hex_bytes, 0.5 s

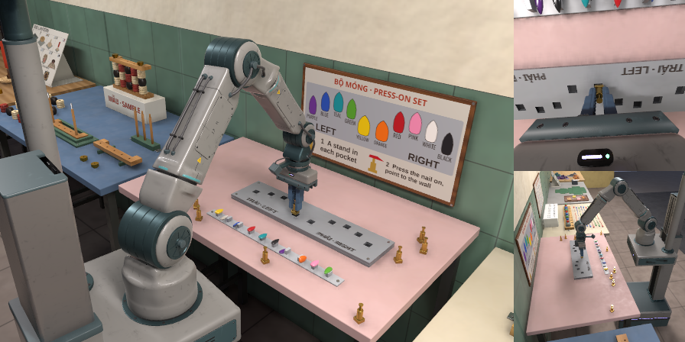R 115 714 1199, 0 100 0, -74 0 68, 12. Base. Camera 1581, 0 45 89, 100 -1 0

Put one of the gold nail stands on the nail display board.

7FC7FD89D800800800FFF800800800
